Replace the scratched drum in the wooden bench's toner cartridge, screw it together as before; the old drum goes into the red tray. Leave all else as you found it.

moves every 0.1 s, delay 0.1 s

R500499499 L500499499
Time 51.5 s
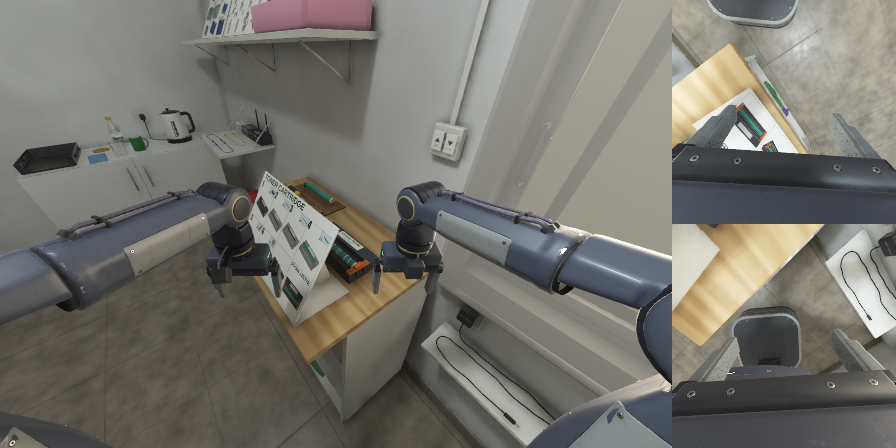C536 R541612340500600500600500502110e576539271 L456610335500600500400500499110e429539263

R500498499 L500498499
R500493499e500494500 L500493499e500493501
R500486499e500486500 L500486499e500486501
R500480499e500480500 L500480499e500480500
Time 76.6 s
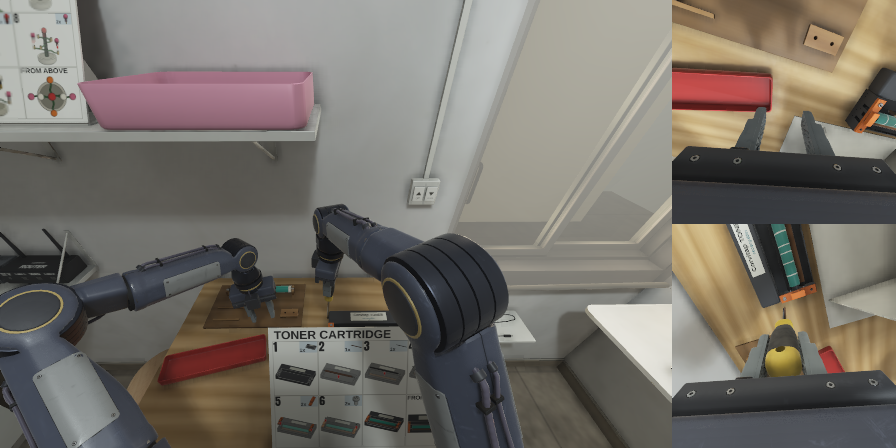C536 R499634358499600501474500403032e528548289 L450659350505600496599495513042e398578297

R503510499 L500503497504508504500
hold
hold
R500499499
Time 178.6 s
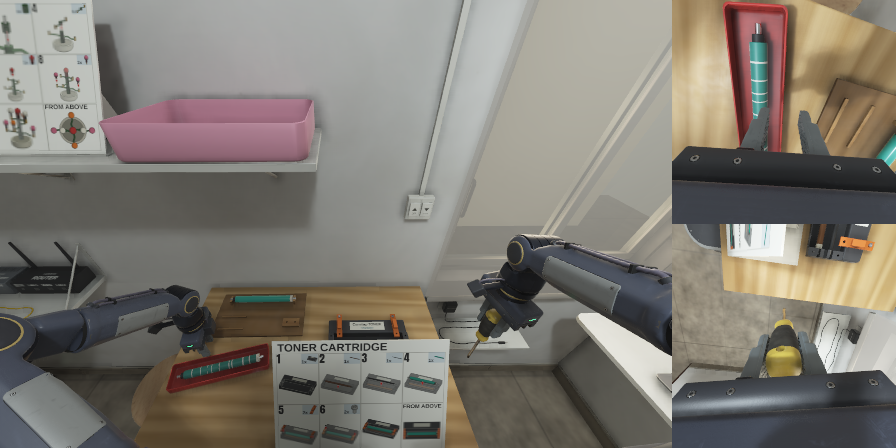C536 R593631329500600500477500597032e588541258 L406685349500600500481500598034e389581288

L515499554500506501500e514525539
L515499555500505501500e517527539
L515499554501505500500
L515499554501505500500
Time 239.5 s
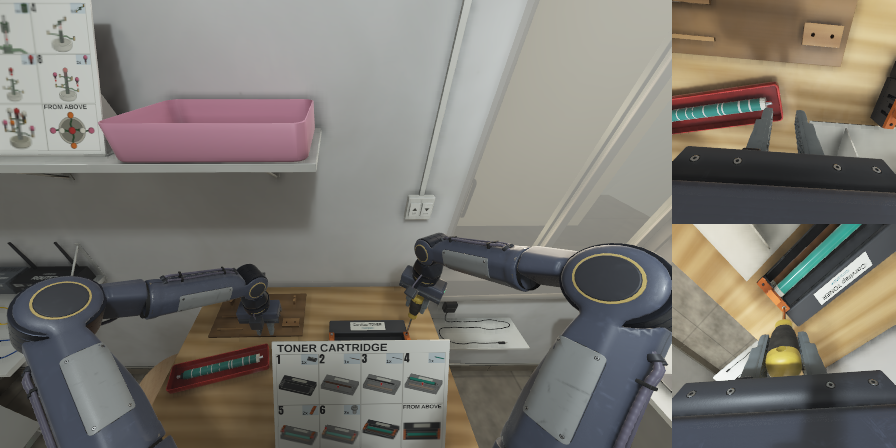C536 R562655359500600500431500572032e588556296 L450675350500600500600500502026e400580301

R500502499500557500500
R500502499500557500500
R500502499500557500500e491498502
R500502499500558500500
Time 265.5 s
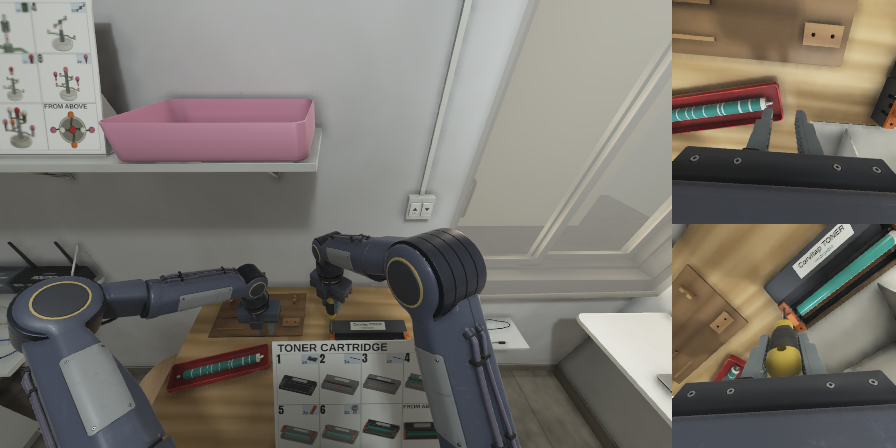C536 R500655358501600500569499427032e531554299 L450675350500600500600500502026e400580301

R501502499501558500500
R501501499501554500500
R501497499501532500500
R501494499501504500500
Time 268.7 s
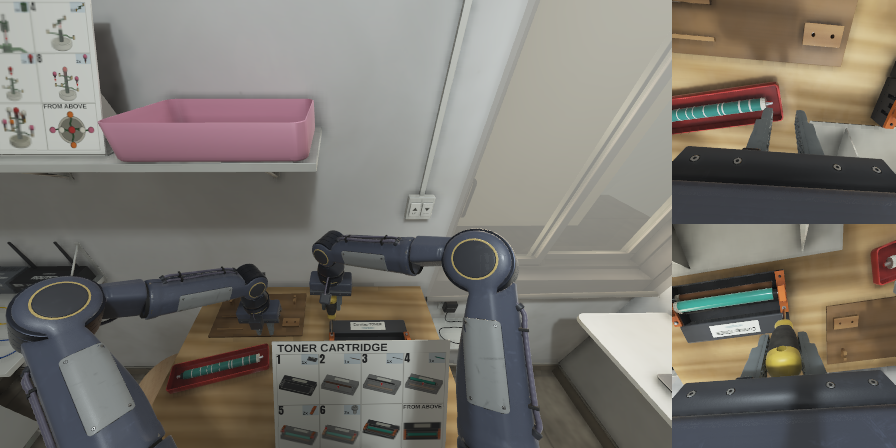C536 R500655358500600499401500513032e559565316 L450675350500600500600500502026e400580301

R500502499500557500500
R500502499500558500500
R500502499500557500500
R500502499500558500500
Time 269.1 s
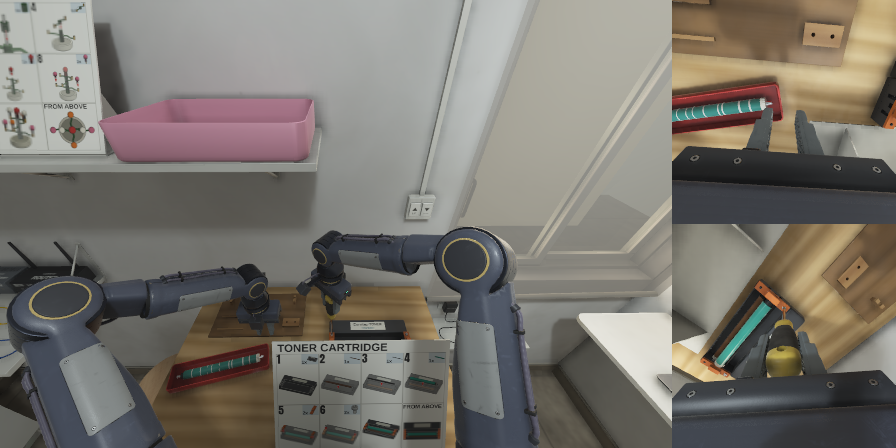C536 R500655358500600499442501581032e553561313 L450675350500600500600500502026e400580301

R500502499500559500500
R500502499501557500500
R501502499501559500500
R501502499500558501500
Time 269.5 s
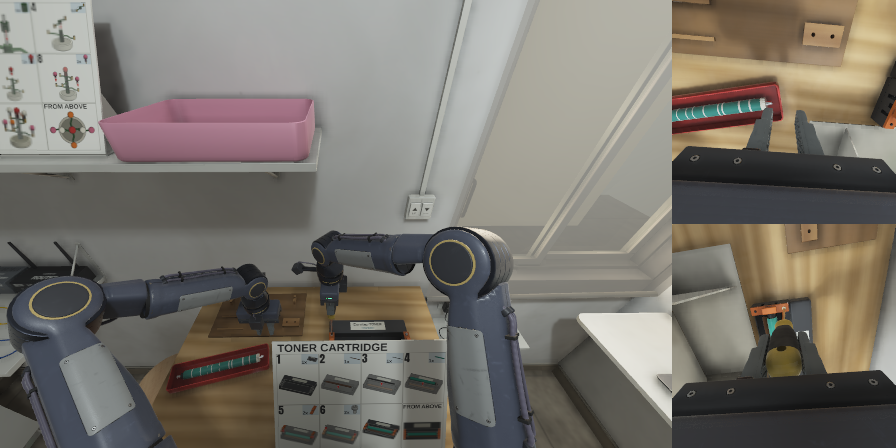C536 R499655358500600500523500597032e547558309 L450675350500600500600500502026e400580301

R501502499500559501500
R500502499500558500500
R500502499500559500500
R500502499500559500500
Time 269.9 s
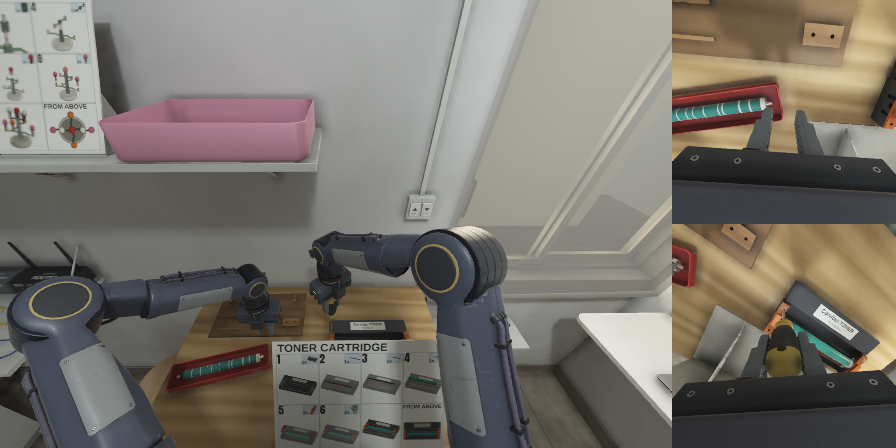C536 R500655358500600500589500546032e541556305 L450675350500600500600500502026e400580301

R500502499501558500500
R501502499501559500500
R501502499501559501500
R501502499501559501500
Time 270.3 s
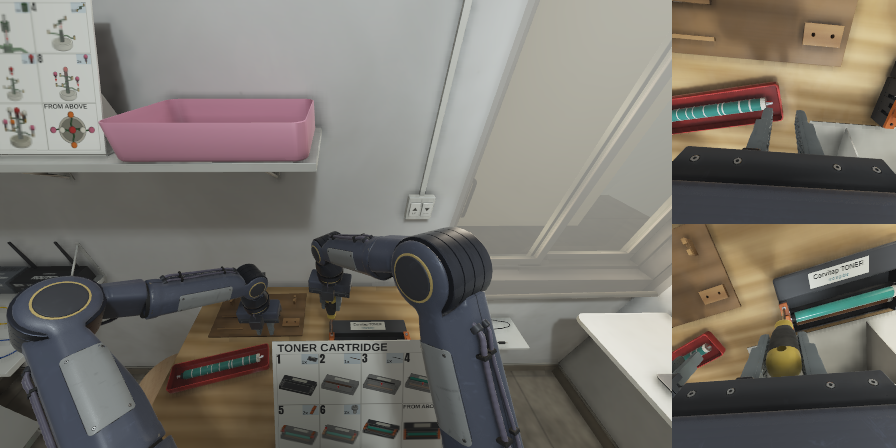C536 R500655358501600500593499463032e534554301 L450675350500600500600500502026e400580301

R501502499501558500500
R501502499501558500500
R501502499501558500500
R501502499501555500500
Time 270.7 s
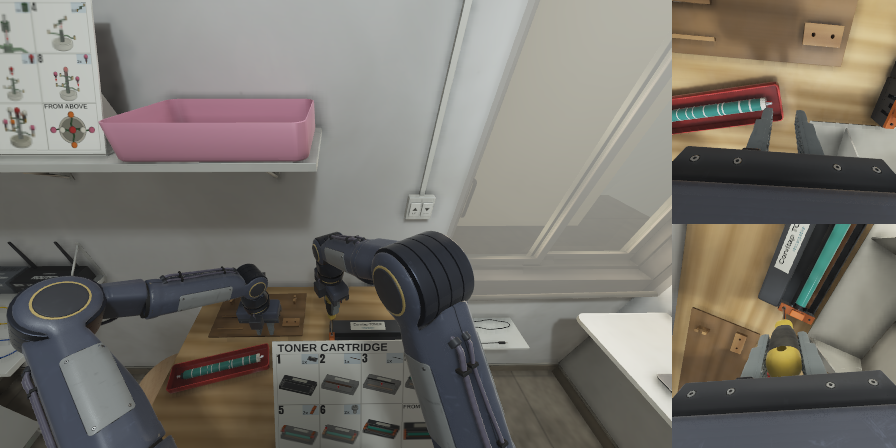C536 R500655358500600500533500405032e526554297 L450675350500600500600500502026e400580301

R501502499501534500500
R501502499501514500500
R501502500
hold
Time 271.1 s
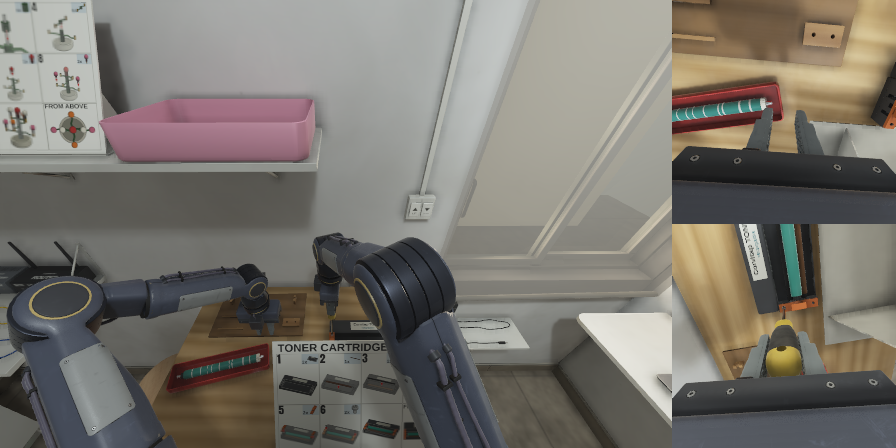C536 R500655358500600500492500400032e523554295 L450675350500600500600500502026e400580301

R501501500
R501498499501501500500
R501494499501498500500
R501493500501477500500
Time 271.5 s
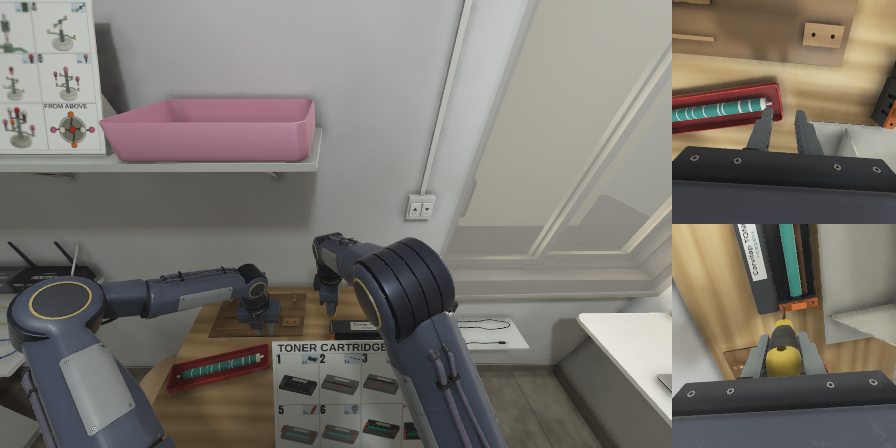C536 R500654358501600500491500400032e523554295 L450675350500600500600500502026e400580301

R501496499500455501500
R501499499500444500500
R501499500500443500500
R500499499500443500500
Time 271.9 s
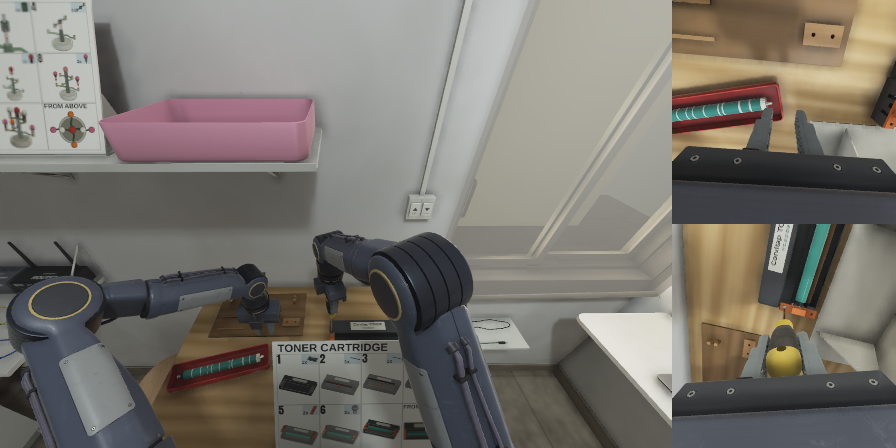C536 R500653358500600501554500416032e530553298 L450675350500600500600500502026e400580301

R501499499499442500500
R501499499500441500500
R500499499500442501500
R500499498500442500500
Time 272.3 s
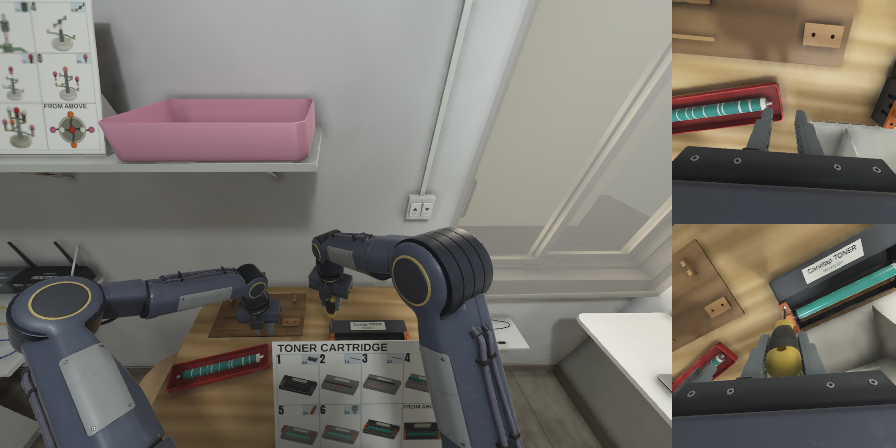C536 R500653358500600500599500487032e538554302 L450675350500600500600500502026e400580301

R501499498500442500500
R501499499500442500500
R501499499500443500500
R500499499500442500500
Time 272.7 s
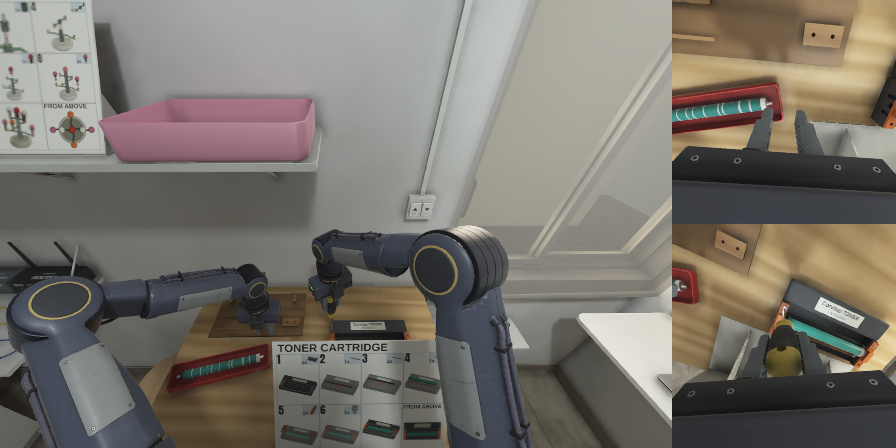C536 R500653358500600500574500567032e545556306 L450675350500600500600500502026e400580301

R501500498500442500500
R501500498500441500500
R501499498500442500500
R501499498500441500500
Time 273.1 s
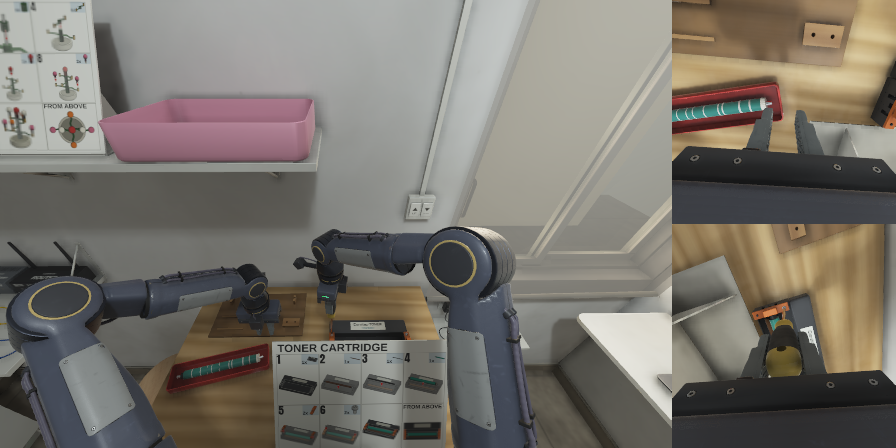C536 R499653358500600500496500600032e551559310 L450675350500600500600500502026e400580301

R501499499500442500500
R501499499500442500500
R501499499500441501500
R502500499500441501500
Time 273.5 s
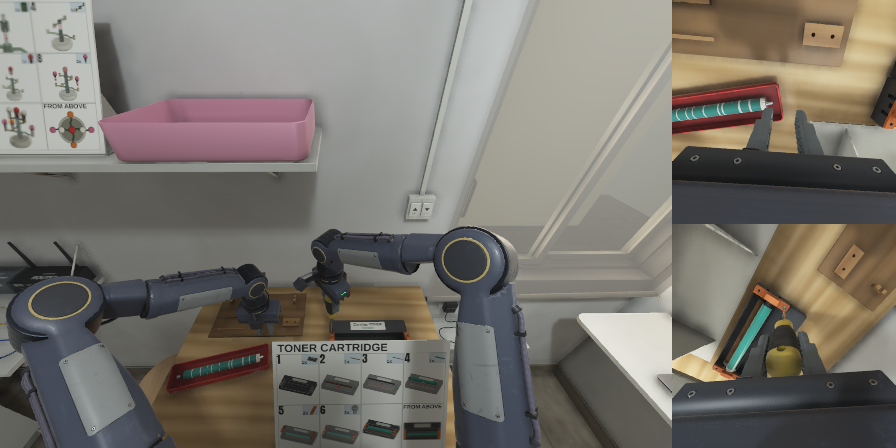C536 R500653357500600500421500562032e557563314 L450675350500600500600500502026e400580301

R502500499500446500500
R501501499500462500500
R500502499500481500500
R501504499500499500500
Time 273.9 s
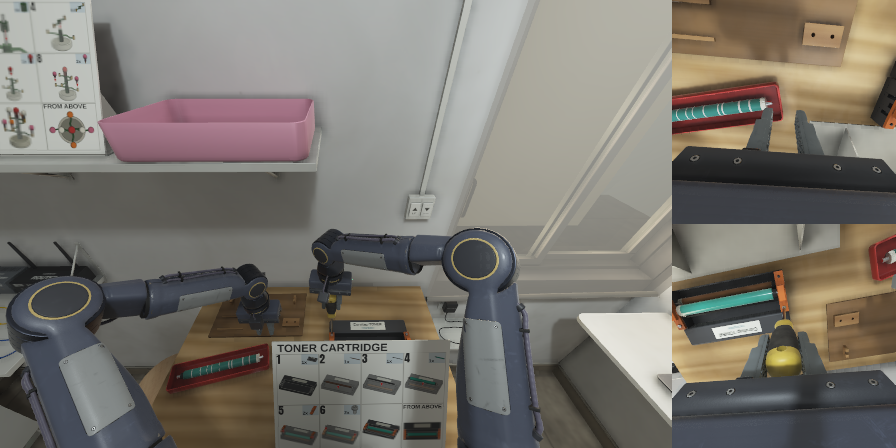C536 R500654358500600500400500499032e560566316 L450675350500600500600500502026e400580301

R500505499500514500500
R500503499500533500500
R500502498501549500500
R501502498501558500500
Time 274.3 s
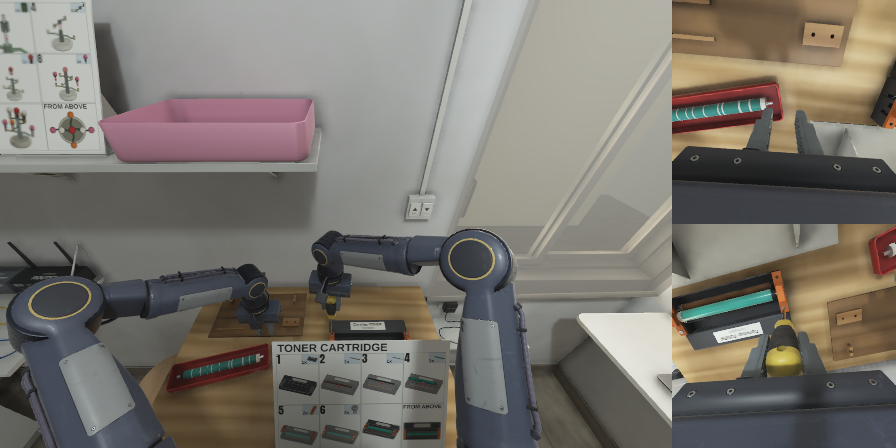C536 R500655358500600499405500531032e557564315 L450675350500600500600500502026e400580301

R500502499500558500500
R500502500500559500500
R500502499500559500500
R500502499501558500500
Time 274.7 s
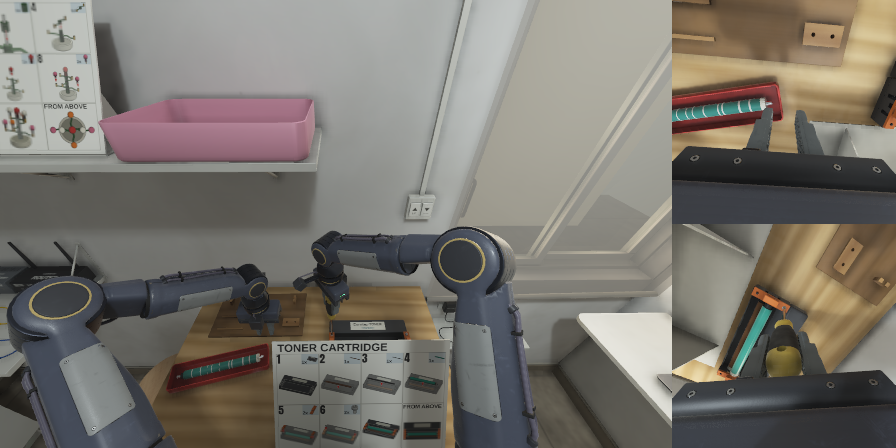C536 R500655358500600499461501592032e552560311 L450675350500600500600500502026e400580301

R500502499501558500500
R501502499500558501500
R501502500500558501500
R500502499500558500500
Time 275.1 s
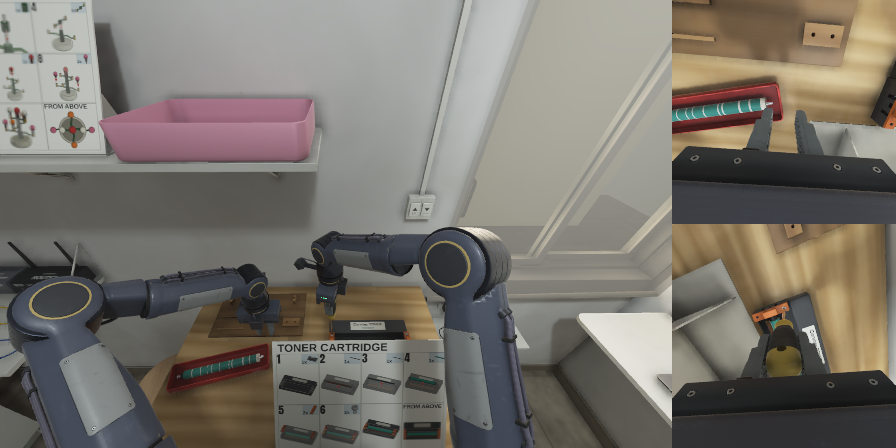C536 R500655358500600500544501590032e546557308 L450675350500600500600500502026e400580301

R500502499501558500500
R500502499501559500500
R501502499501558501500
R501502500500558501500
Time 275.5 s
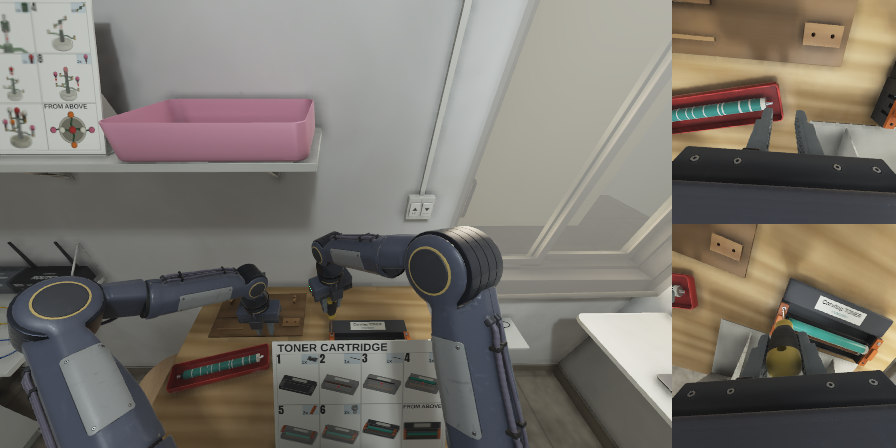C536 R500655358500600500597500526032e539555304 L450675350500600500600500502026e400580301

R501502500500559500500
R500502499501559500500
R500502499501558500500
R501502499501559500500
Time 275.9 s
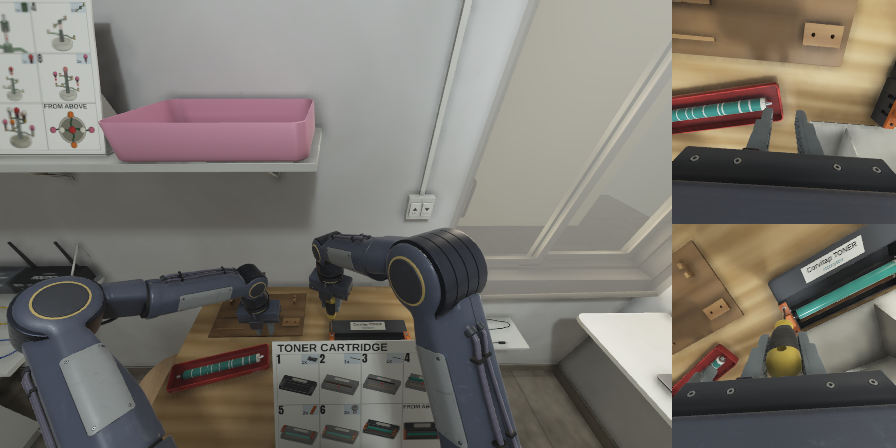C536 R500655358500600500583500444032e531554300 L450675350500600500600500502026e400580301

R501502499501559500500
R501502499501559500500
R501501499501555500500
R501498499501532500500
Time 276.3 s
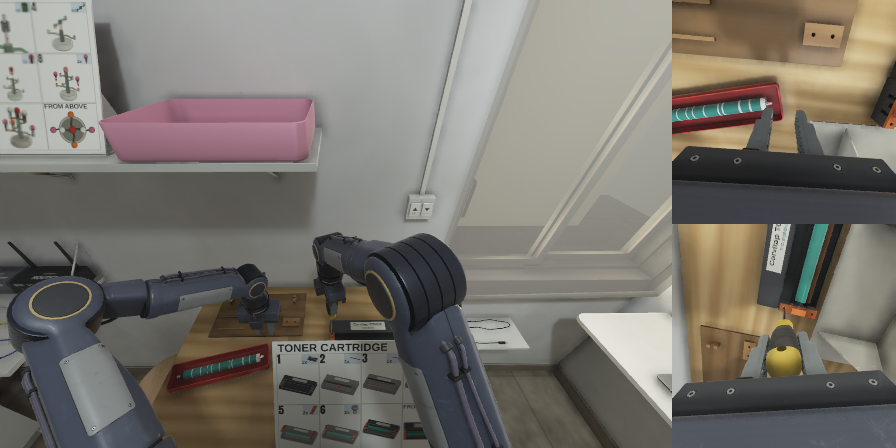C536 R500655358500600499513499401032e524555296 L450675350500600500600500502026e400580301

R501494499501504500500
R501493499501475500500
R501496499500454500500
R501499499500445500500
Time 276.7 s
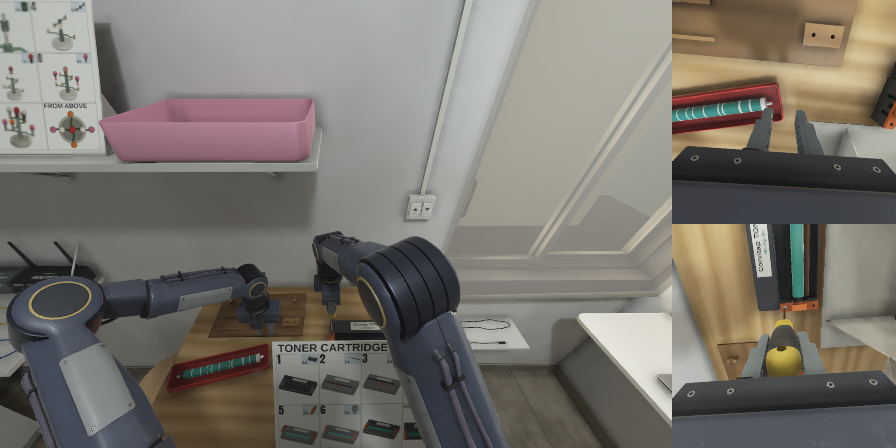C536 R500653358500600500520500402032e527553296 L450675350500600500600500502026e400580301

R500499500500442501500
R500499499500444501500
R501499499500444500500
R501499499500443500500
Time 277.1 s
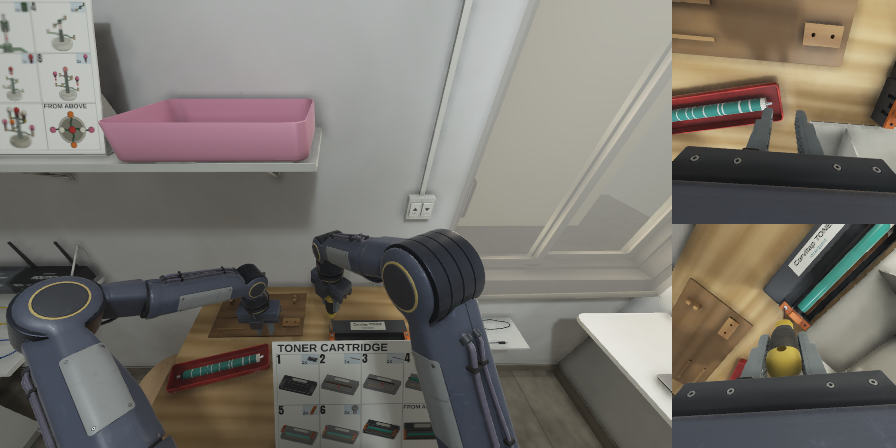C536 R500653358500600500587500451032e535553300 L450675350500600500600500502026e400580301

R500499499500444500500
R500499499500443500500
R501499498500442500500
R501499498500442500500
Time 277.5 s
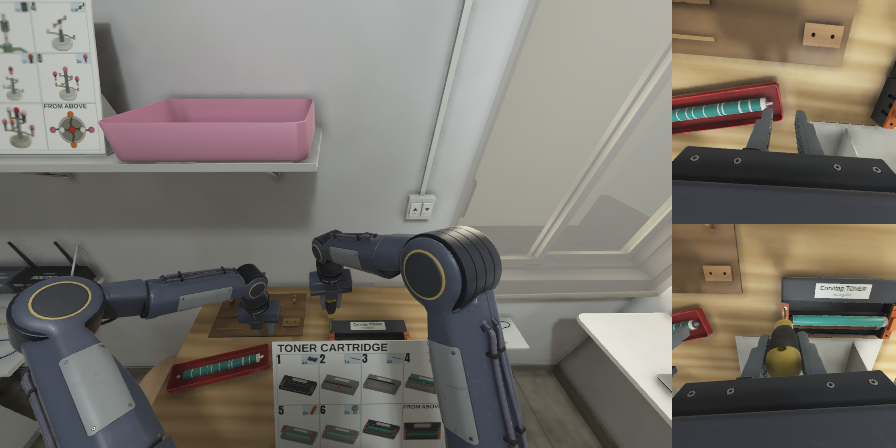C536 R499653358500600500594500533032e542555304 L450675350500600500600500502026e400580301

R501499498500442500500
R501499499500442500500
R501499499500443500500
R501500498500442500500
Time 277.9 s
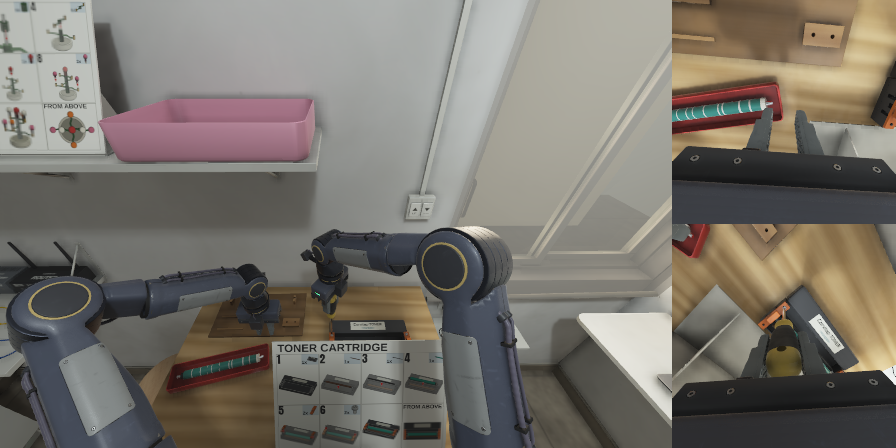C536 R500653358500600500536500593032e548557308 L450675350500600500600500502026e400580301

R501500498500443500500
R501499498500442500500
R501499499500442501500
R501499499500443501500
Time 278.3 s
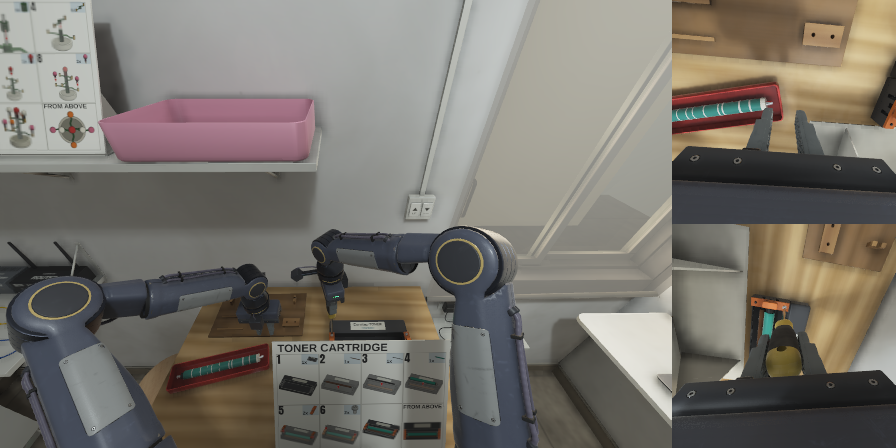C536 R500653357500600500454500589032e554561312 L450675350500600500600500502026e400580301

R502499499500442500500
R501499499501443500500
R501500499500445500500
R501501499500463500500
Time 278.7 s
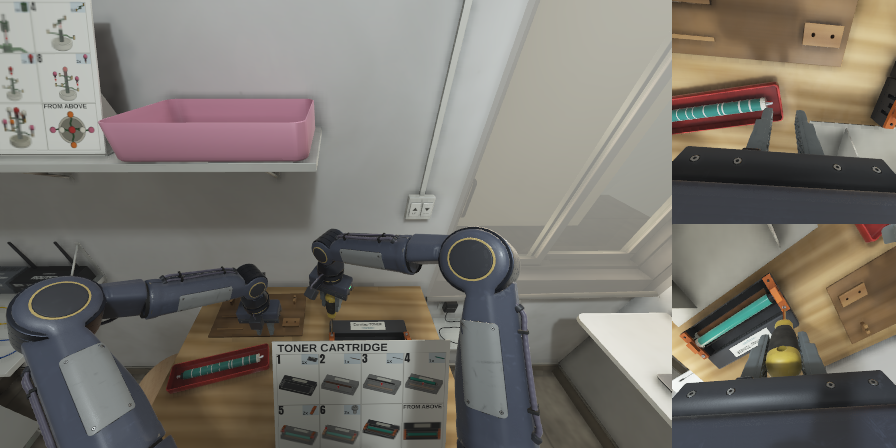C536 R500653357500600500403500523032e559565315 L450675350500600500600500502026e400580301

R501502499500481500500
R501504499500499500500
R500505499500510500500
R500504499500510500500
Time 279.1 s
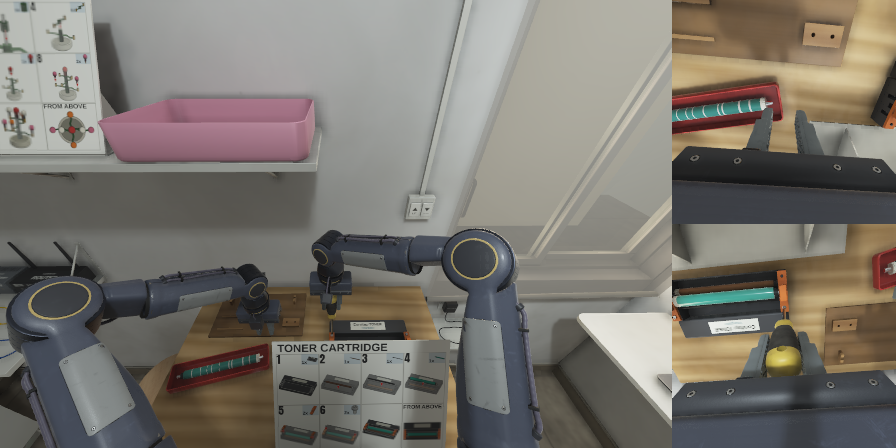C536 R500655358500600500400500502032e559566316 L450675350500600500600500502026e400580301

hold
R501502499
hold
R501502499500504501500
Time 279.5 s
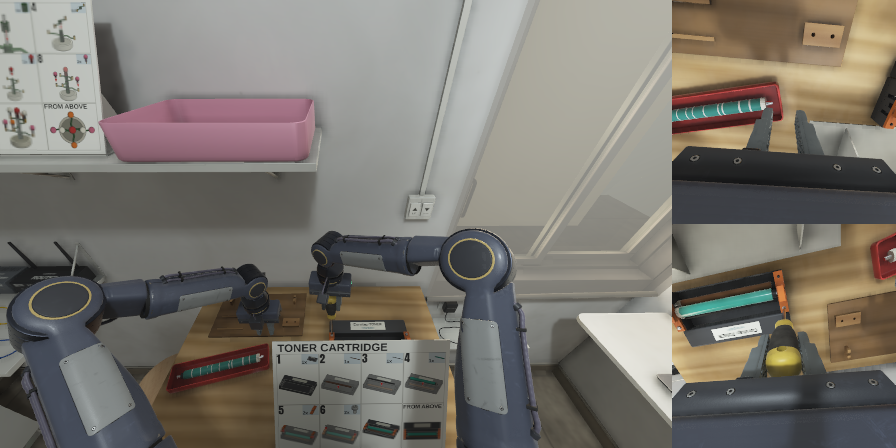C536 R500655358501600500400501508032e559566316 L450675350500600500600500502026e400580301

R501502498500523501500
R501503498500544500500
R500503498500555500500
R500503499500558500500
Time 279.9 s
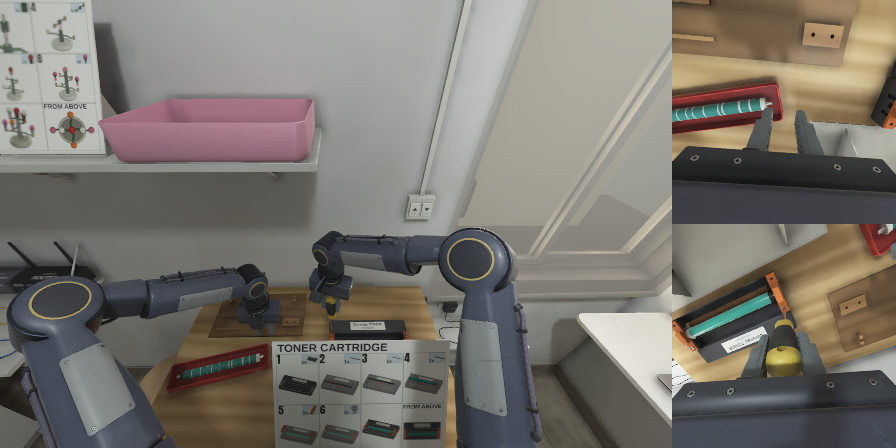C536 R500655358500600500413500548032e556563314 L450675350500600500600500502026e400580301

R500503499500558500500
R500503499500556500500
R500503499500556500500
R500503499500557500500
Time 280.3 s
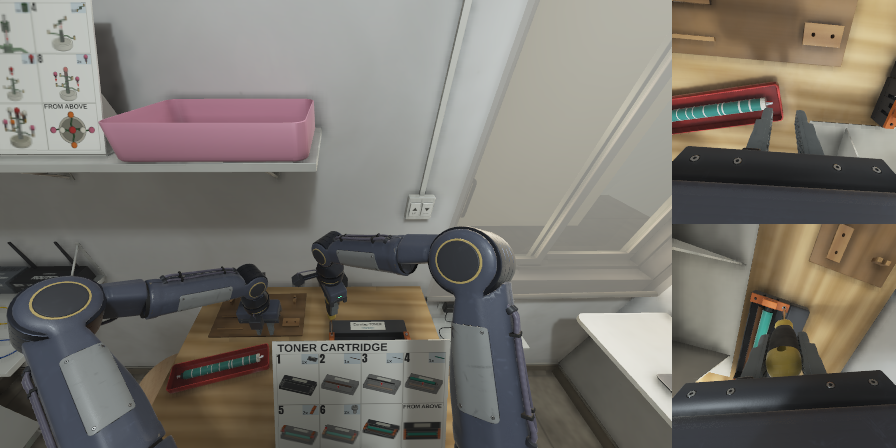C536 R500655358500600500478500597032e550559311 L450675350500600500600500502026e400580301

R500503499500558500500
R500503499501556500500
R500503499501558501500
R501503499501558501500
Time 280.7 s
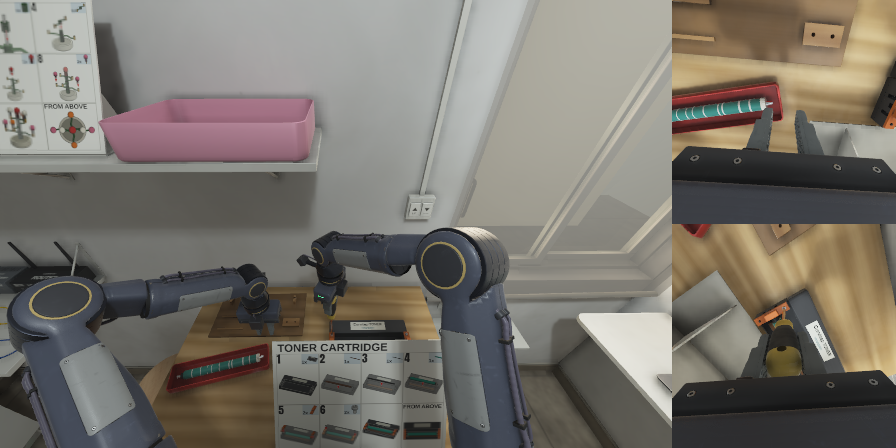C536 R499655358500600500558500581032e544556307 L450675350500600500600500502026e400580301

R500503500500556501500
R500503500500556500500
R500505499501548500500
R501507499501538501500
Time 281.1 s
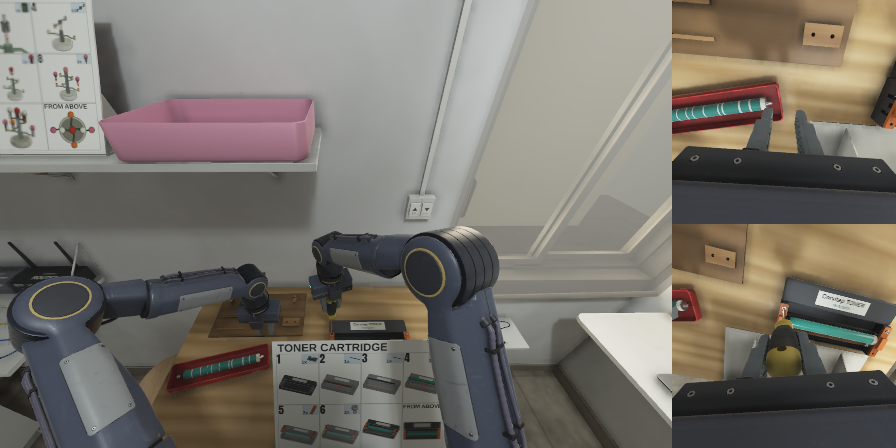C536 R500655358501600499599499514032e537555303 L450675350500600500600500502026e400580301

R501507499501532501500
R501507500501531501500
R500507500501532500500
R501508499501531501500
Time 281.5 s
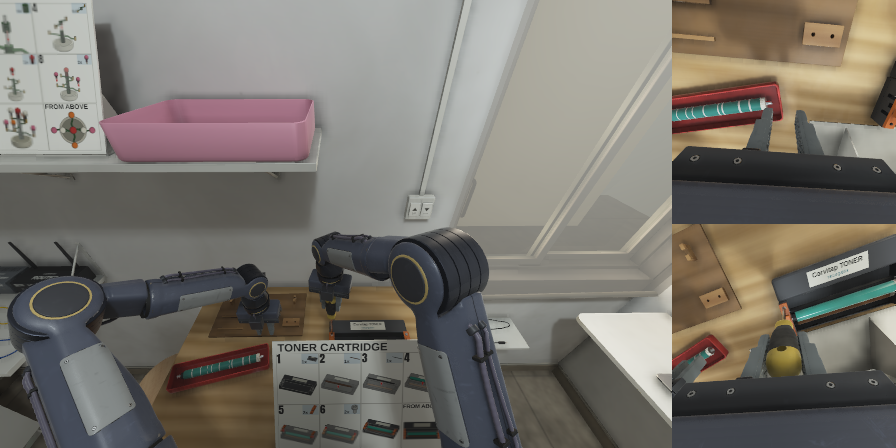C536 R500655358500600499595499467032e534555302 L450675350500600500600500502026e400580302

R501507499501531501500
R501507499501531501500
R501507499501524500500
R501507499501516500500
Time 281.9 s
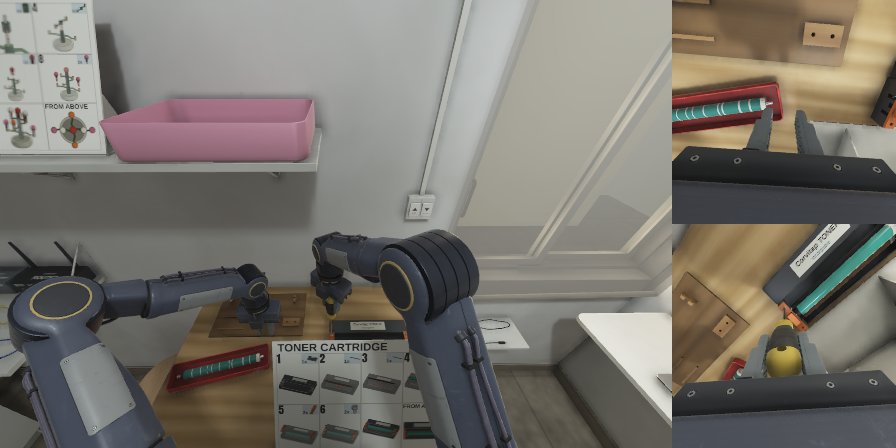C536 R500655358500600499573499431032e530554300 L450675350500600500600500502026e400580302

R501507499501513501500
R501507499501512501500
R501507499501512501500
R501507499501512500500
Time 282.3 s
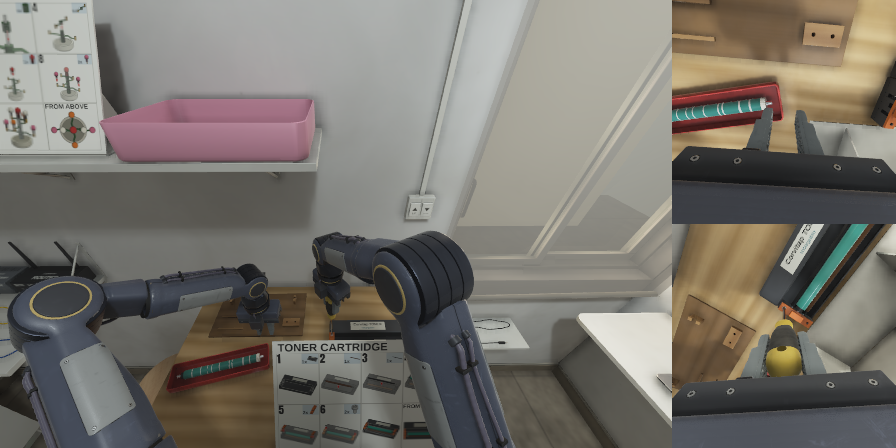C536 R500655358500600500561499421032e529554299 L450675350500600500600500502026e400580302

R501499499500499500500
hold
hold
hold
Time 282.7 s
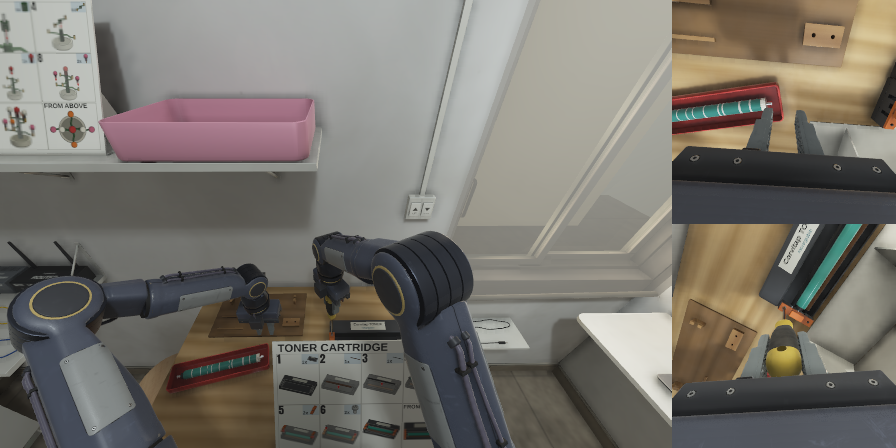C536 R500655358500600499560499420032e529554298 L450675350500600500600500502026e400580301

hold
R501499499500497500500 L502497500498495498518
R501497499500495500500 L503493502496488496500
R501492499500496500500 L504488503493479492500
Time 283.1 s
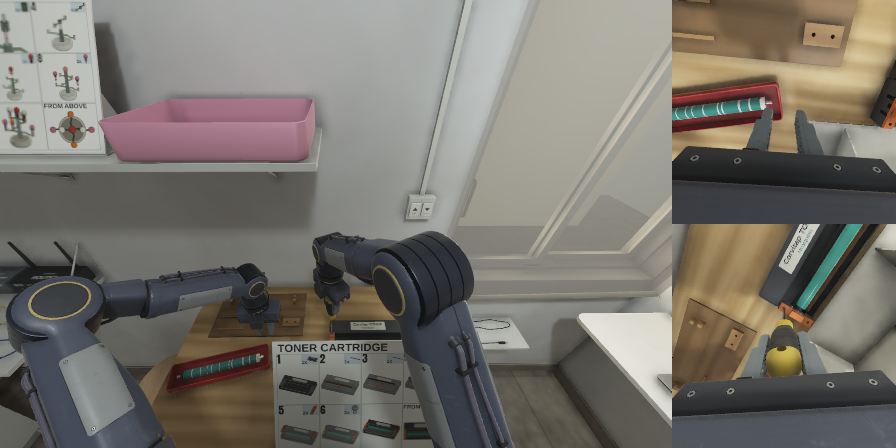C536 R500655358500600499562499422032e529554298 L450674350502600498600498507026e400580301

R501487499 L505484505489471489500
R500485499 L506481507487466487500
R499485500501498502500 L507479508486463486500
R493489501503493506500 L508478509486463486500
